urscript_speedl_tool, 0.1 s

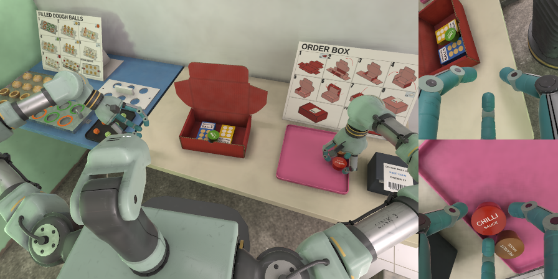R 383 760 524, 0 100 0, -10 0 99, 58, tips 0 -37 147, 32 18 147, -32 18 147. L -282 620 596, 66 75 -7, -16 5 -99, 34, tips 0 25 147, 22 -12 146, -22 -12 146. Base. Camera 1593, -6 76 65, 100 8 0

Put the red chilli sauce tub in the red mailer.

speedl(in_tool([0.000, 0.000, 0.000, 0.00, 0.00, 0.00]), a=5) # right
rq_move(150) # right
set_thumb([0.000, 0.000, 0.000]) # right
set_index([0.000, 0.000, 0.000]) # right
set_middle([0.000, 0.000, 0.000]) # right
speedl(in_tool([0.000, 0.000, 0.000, 0.00, 0.00, 0.00]), a=5) # left
rq_move(193) # left
set_thumb([0.000, 0.000, 0.000]) # left
set_index([0.000, 0.000, 0.000]) # left
set_middle([0.000, 0.000, 0.000]) # left
set_base([0.000, 0.000, 0.00])
